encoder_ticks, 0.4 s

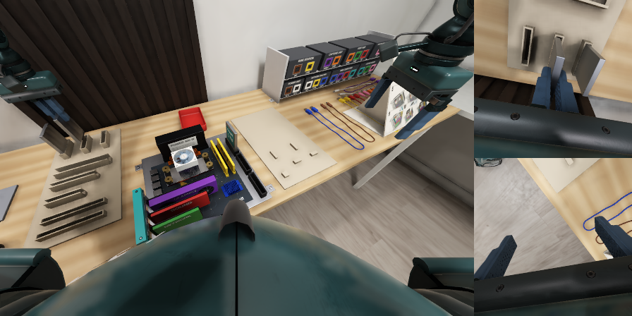R joints 99 67 -78 102 -82 110 -55, 423 -356 201, 1 0 -100, 100 3 1, 110. L joints 111 58 -116 52 103 -91 18, 517 541 134, 0 0 -100, -44 90 0, 8. Torso joints 283. Base. Head 0 50. Camera 106 0 426, 64 0 -77, 0 -100 0
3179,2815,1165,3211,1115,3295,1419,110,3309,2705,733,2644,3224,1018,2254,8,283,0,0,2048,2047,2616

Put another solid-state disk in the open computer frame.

3180,2815,1165,3211,1115,3296,1419,110,3392,2720,762,2834,3217,949,2435,0,282,0,0,2048,2047,2616
